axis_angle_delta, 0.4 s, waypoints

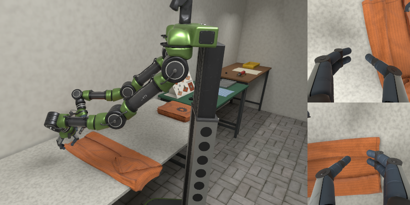R 684 -94 936, 19 28 -94, 81 -59 -1, 38, tips 0 -28 146, 12 27 147, -12 27 147. L 679 85 934, 19 -28 -94, -82 -57 0, 33, tips 0 24 144, 12 -25 145, -12 -26 145. Base. Camera 153 1216 1670, 2 -93 -36, -100 -4 3

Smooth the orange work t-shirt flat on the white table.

right position: 0.1 0.1 0.1; rotation: 0.01 -0.20 0.98 2.3; gripper: 3.8; thumb: 0.0 0.0 0.0; index: 0.0 0.0 0.0; middle: 0.0 0.0 0.0
left position: 1.0 0.0 0.0; rotation: -0.11 0.78 -0.61 0.6; gripper: 3.8; thumb: 0.0 0.4 0.2; index: 0.0 -0.1 0.1; middle: 0.0 -0.1 0.1
